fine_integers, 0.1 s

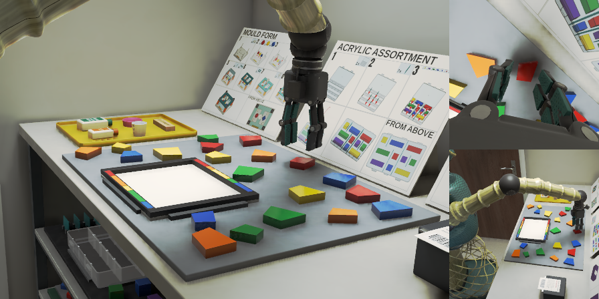R 933 -139 926, -1 0 -100, 17 -99 0, 49. Base. Camera -28 -915 1236, 66 70 -27, 73 -68 3
93283,-13906,92552,-31294,-2699,95,4936,0,0,0

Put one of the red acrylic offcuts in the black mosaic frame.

93570,-14035,92517,-31279,-2836,99,4936,11,0,0
